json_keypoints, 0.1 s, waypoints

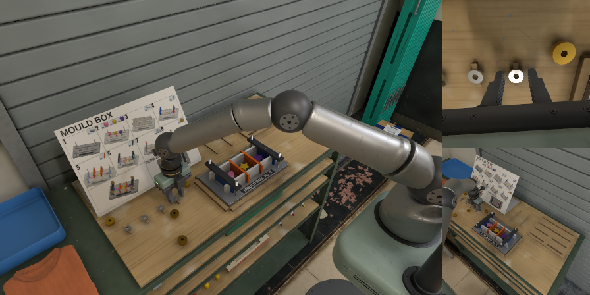R 591 398 33, 0 0 -100, 9 -100 0, 34. Camera -15 710 807, 59 -49 -64, -65 -76 0
{"arm": {"points": [590.9, 398.3, 153.2, 588.6, 425.2, 33.2, 593.2, 371.0, 33.3]}}

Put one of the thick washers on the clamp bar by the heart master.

{"arm": {"points": [590.5, 400.0, 154.1, 589.5, 408.2, 33.9, 591.1, 387.9, 34.2]}}
